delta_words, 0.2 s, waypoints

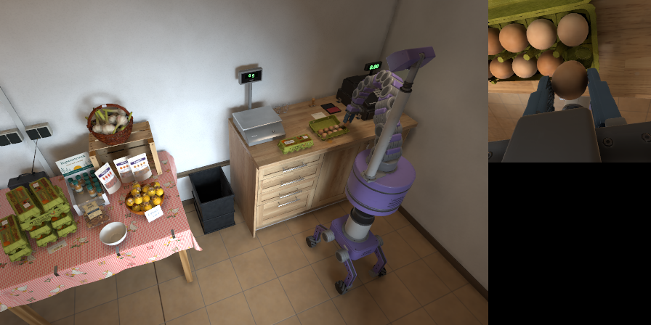R 771 1230 1787, -20 97 -9, 88 22 41, 42. Base. Camera 1502, 0 68 73, 100 0 0

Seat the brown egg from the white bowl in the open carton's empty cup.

R left 2 down 18 close 3 B500499500
